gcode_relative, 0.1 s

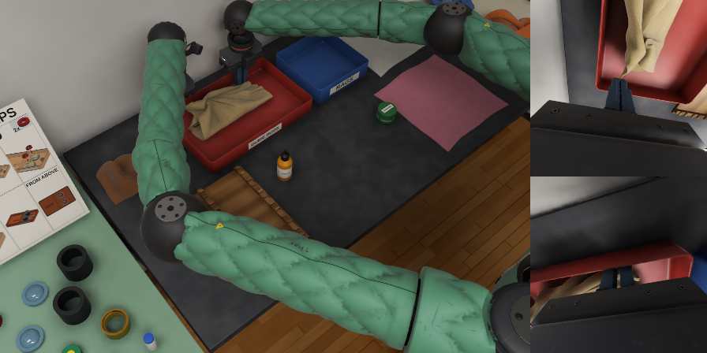R 1021 44 17, 0 6 -100, 0 -100 -6, 7. L 988 259 82, 0 0 -100, -100 0 0, 1. Base. Camera 106 683 1091, 46 -37 -81, -62 -78 0

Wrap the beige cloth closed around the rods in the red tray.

T1 G91 G1 X0.3 Y-0.1 Z1.5 A0.0 B0.0 C0.0 S5.9
T2 G91 G1 X0.0 Y0.0 Z0.0 A0.0 B0.0 C0.0 S3.1
